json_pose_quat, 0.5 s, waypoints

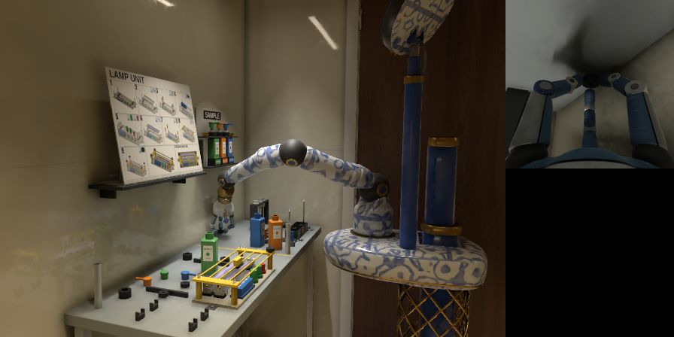R 681 -6 29, 27 -35 -90, 96 9 26, 20, tips 0 -19 146, 19 12 146, -11 6 143. Base. Camera -34 1514 430, 35 -93 -8, -94 -35 0
{"arm": {"position": [0.681, -0.006, 0.029], "rotation": [0.226, 0.675, 0.701, -0.033], "gripper": 0.020, "thumb": [0.000, -0.019, 0.146], "index": [0.019, 0.012, 0.146], "middle": [-0.011, 0.006, 0.143]}, "base": [0.000, 0.000, 0.000]}

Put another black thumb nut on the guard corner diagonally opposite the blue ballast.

{"arm": {"position": [0.651, 0.022, 0.040], "rotation": [0.313, 0.658, 0.685, 0.008], "gripper": 0.006, "thumb": [0.000, -0.014, 0.144], "index": [0.014, 0.005, 0.143]}}
